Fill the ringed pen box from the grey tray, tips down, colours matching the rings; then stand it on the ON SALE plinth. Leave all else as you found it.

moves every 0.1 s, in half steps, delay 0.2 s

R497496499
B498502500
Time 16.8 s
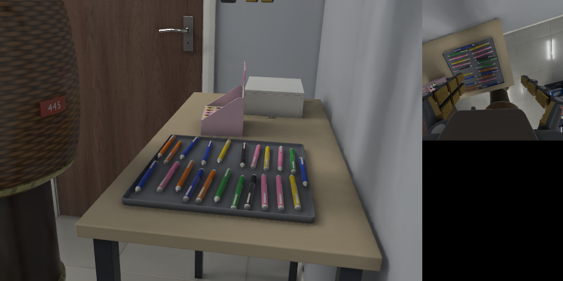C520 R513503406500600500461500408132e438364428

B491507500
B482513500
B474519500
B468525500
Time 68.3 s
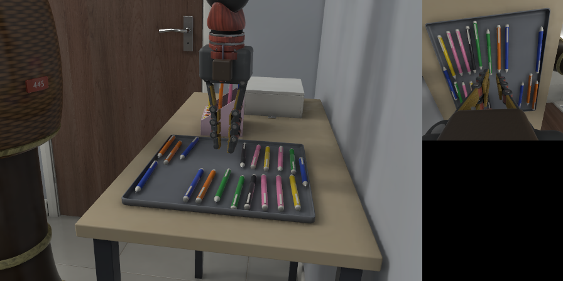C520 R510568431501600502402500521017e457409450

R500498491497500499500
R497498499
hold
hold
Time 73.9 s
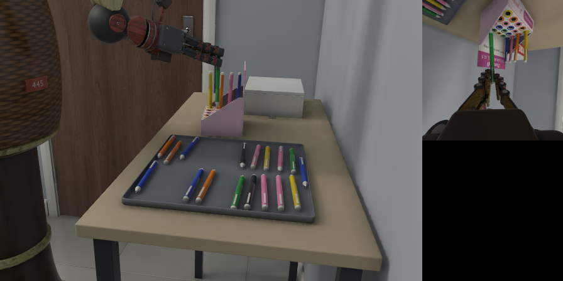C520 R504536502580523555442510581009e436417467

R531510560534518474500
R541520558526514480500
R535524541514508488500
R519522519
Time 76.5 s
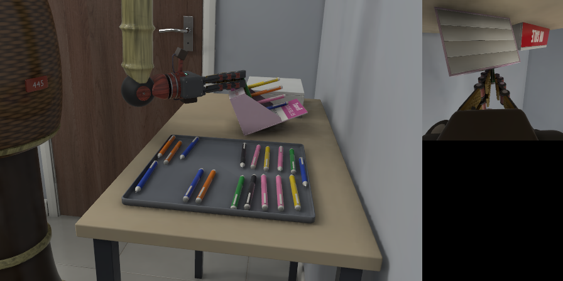C520 R520554519589498546454500589009e448451488

R496498500501500502500
R493494499500500500500
R493494499499498498500
R493496499497496495500
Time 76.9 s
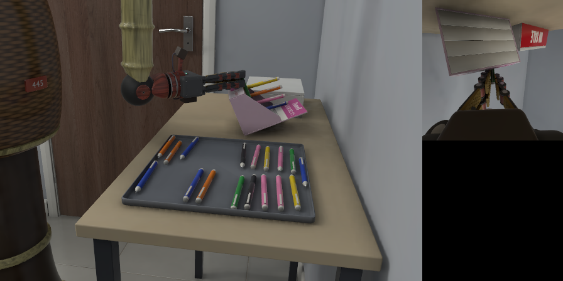C520 R520554519589499545455500589009e448451488

R487496497495492491500
R482496496494490488500
R479496495490486485500
R478496496488484481500
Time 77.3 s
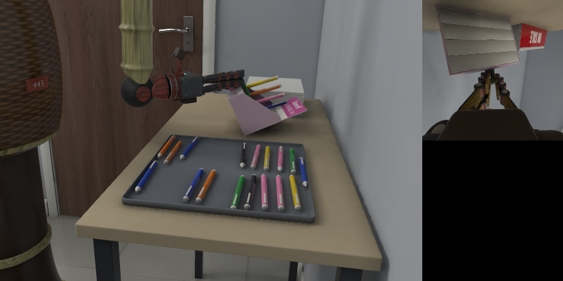C520 R518554519587496549451505587009e448454485

R476500497486484478500
R477502499484484479500
R477502499484484479500
R477502499484484479500
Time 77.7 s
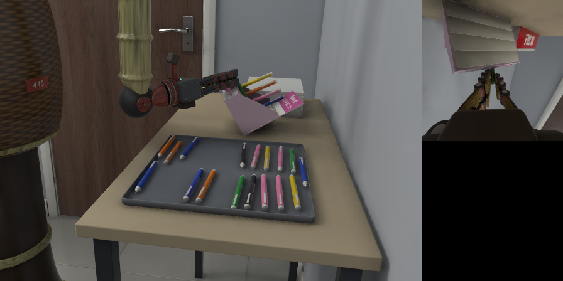C520 R514554519580489559444520580009e448459478

R477504499483484480500
R478504498483486480500
R478504498483486480500
R478504498483486480500
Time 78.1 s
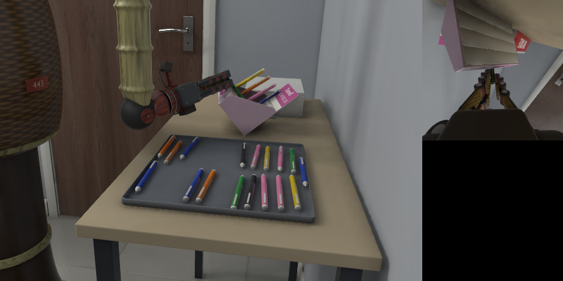C520 R510556519571485569440538570009e447463472

R480504497481486481500
R481506498481488481500
R481506498481490481500
R481506498479490482500e489502488
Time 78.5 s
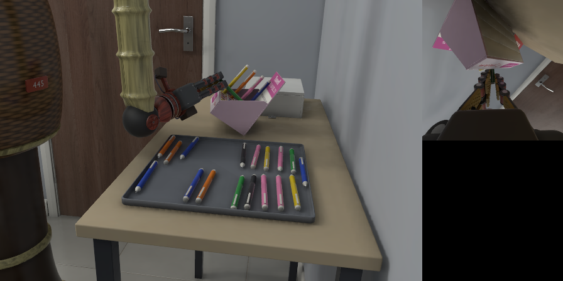C520 R506558518561485578440556557009e446465468

R481506498479490482500
R481508498479490482500
R484506499483492484500
R487504500486494487500
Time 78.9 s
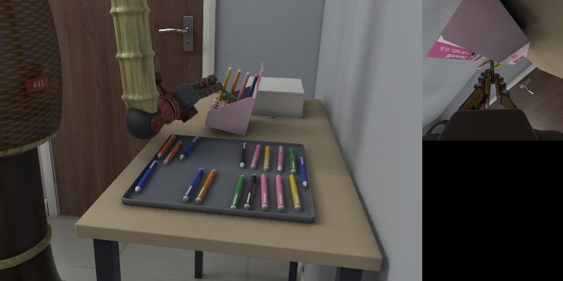C520 R502560518553489584446572544009e444465465

R491502500491496491500
R493498499495498496500
hold
hold
